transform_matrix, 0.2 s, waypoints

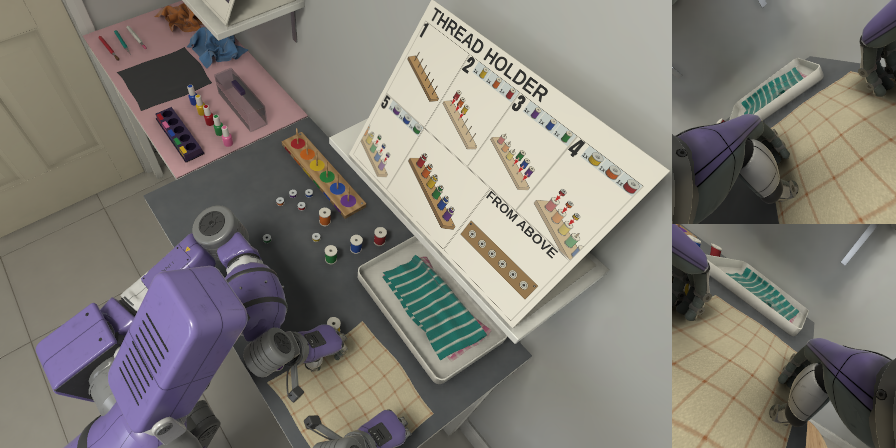R 472 -250 16, 4 1 -100, 100 -5 4, 34, tips 15 22 124, 21 69 125, 4 72 126, -13 68 122. L 483 -64 16, 4 0 -100, -100 5 -4, 35, tips 15 -22 124, 21 -70 125, 4 -72 125, -13 -68 122. Base. Camera 274 -368 1081, 34 45 -83, 79 -61 0
right matrix: 0.047 0.998 0.042 0.472 0.999 -0.047 0.006 -0.250 0.008 0.041 -0.999 0.016; gripper: 0.034; thumb: 0.015 0.022 0.124; index: 0.021 0.069 0.125; middle: 0.004 0.072 0.126; ring: -0.013 0.068 0.122
left matrix: -0.054 -0.998 0.040 0.483 -0.999 0.054 0.002 -0.064 -0.005 -0.040 -0.999 0.016; gripper: 0.035; thumb: 0.015 -0.022 0.124; index: 0.021 -0.070 0.125; middle: 0.004 -0.072 0.125; ring: -0.013 -0.068 0.122
base: 0.000 0.000 0.000

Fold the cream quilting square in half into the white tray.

right matrix: 0.047 0.998 0.043 0.475 0.999 -0.047 0.006 -0.250 0.008 0.043 -0.999 0.014; gripper: 0.028; thumb: 0.015 0.026 0.124; index: 0.021 0.067 0.125; middle: 0.004 0.069 0.125; ring: -0.013 0.065 0.122
left matrix: -0.052 -0.998 0.043 0.487 -0.999 0.052 0.003 -0.064 -0.005 -0.043 -0.999 0.014; gripper: 0.031; thumb: 0.016 -0.026 0.124; index: 0.021 -0.069 0.125; middle: 0.004 -0.071 0.125
